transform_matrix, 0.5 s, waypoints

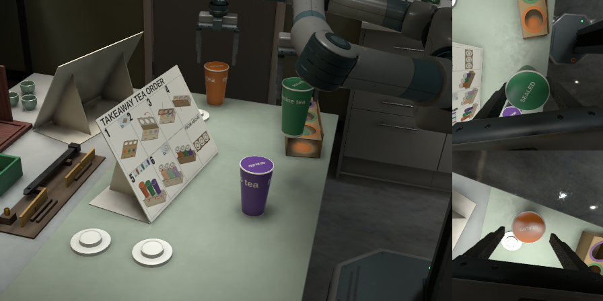R 804 -184 976, 0 0 -100, -97 -22 0, 112. L 455 215 1072, 0 1 -100, -98 -22 0, 90. Base. Camera 268 1657 1712, 22 -84 -50, -96 -28 5
right matrix: 0.223 -0.975 0.000 0.804 -0.975 -0.223 0.001 -0.184 -0.001 0.000 -1.000 0.976; gripper: 0.112
left matrix: 0.219 -0.976 -0.002 0.455 -0.976 -0.219 0.011 0.215 -0.011 0.000 -1.000 1.072; gripper: 0.090
base: 0.000 0.000 0.000

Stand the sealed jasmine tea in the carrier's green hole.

right matrix: 0.223 -0.975 0.000 0.804 -0.975 -0.223 0.001 -0.185 -0.001 -0.001 -1.000 0.976
left matrix: 0.219 -0.976 -0.002 0.465 -0.976 -0.219 0.003 0.001 -0.003 0.001 -1.000 1.039; gripper: 0.087
